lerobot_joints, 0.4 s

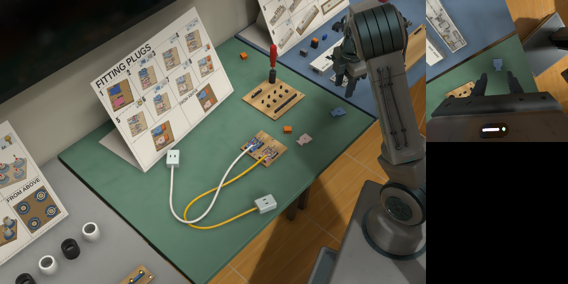R joints 20 27 -44 112 25 50 54, 317 -372 865, 0 0 -100, -75 66 0, 44. Torso joints 411. Base. Camera 147 788 1932, 30 -57 -76, -90 -44 -2
{"j1.pos": 19.8, "j2.pos": 27.3, "j3.pos": -44.3, "j4.pos": 112.4, "j5.pos": 24.7, "j6.pos": 50.0, "j7.pos": 53.9, "grip.pos": 40, "t1.pos": 411.4, "forward.pos": 0.0, "left.pos": 0.0, "turn_left.pos": 0.0}

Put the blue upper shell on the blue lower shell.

{"j1.pos": 24.6, "j2.pos": 33.3, "j3.pos": -38.8, "j4.pos": 115.9, "j5.pos": 31.3, "j6.pos": 41.4, "j7.pos": 48.2, "grip.pos": 40, "t1.pos": 411.5, "forward.pos": 0.0, "left.pos": 0.0, "turn_left.pos": 0.0}
